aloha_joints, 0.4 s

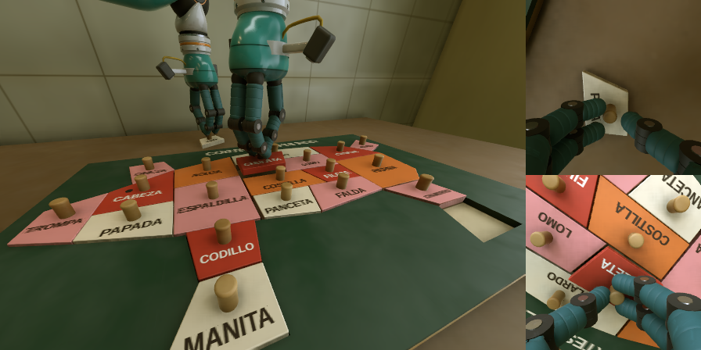R joints 118 40 -89 100 -80 77 117, 446 1 48, 0 0 -100, -83 56 0, 1, tips 0 -11 145, 12 7 147, -12 9 147. L joints 103 41 -72 61 89 -90 -92, 626 136 35, 0 0 -100, 69 72 0, 13, tips 0 15 145, 12 -14 147, -12 -15 147. Torso joints 426. Base. Head 0 28. Camera 193 0 133, 88 0 -47, 0 -100 0
[1.798, 0.713, -1.250, 1.059, 1.550, -1.568, -1.600, 0.10, 0.000, 0.015, 0.145, 0.012, -0.014, 0.147, -0.012, -0.015, 0.147, 2.066, 0.699, -1.554, 1.749, -1.390, 1.343, 2.046, 0.01, 0.000, -0.011, 0.145, 0.012, 0.007, 0.147, -0.012, 0.009, 0.147, 0.426, 0.000, 0.000, 0.000, -0.001, 0.490]

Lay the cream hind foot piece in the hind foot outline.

[1.783, 0.708, -1.252, 1.056, 1.541, -1.554, -1.602, 0.00, 0.000, 0.008, 0.145, 0.012, -0.006, 0.147, -0.012, -0.007, 0.147, 2.047, 0.689, -1.566, 1.744, -1.412, 1.326, 2.049, 0.00, 0.000, -0.007, 0.144, 0.012, 0.003, 0.145, -0.012, 0.006, 0.145, 0.426, 0.000, 0.000, 0.000, -0.001, 0.489]
